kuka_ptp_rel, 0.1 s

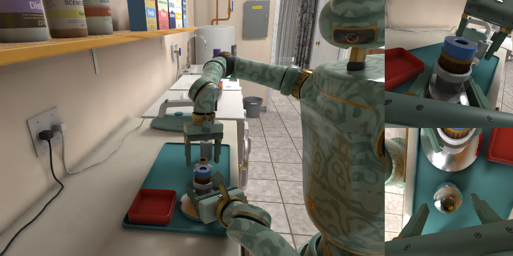R joints 116 32 -102 111 -108 90 -54, 469 -88 78, 4 10 -99, 96 27 6, 81. L joints 29 36 -35 123 -123 42 -37, 476 29 54, 41 -89 -21, -91 -42 0, 60. Torso joints 236. Base. Camera 492 600 470, 1 -92 -38, -100 0 -3

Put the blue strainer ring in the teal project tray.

R: PTP_REL {A1 0.48, A2 0.24, A3 2.59, A4 0.72, A5 -0.11, A6 0.01, A7 8.33}
R: GRIP(62.7)
L: GRIP(54.4)
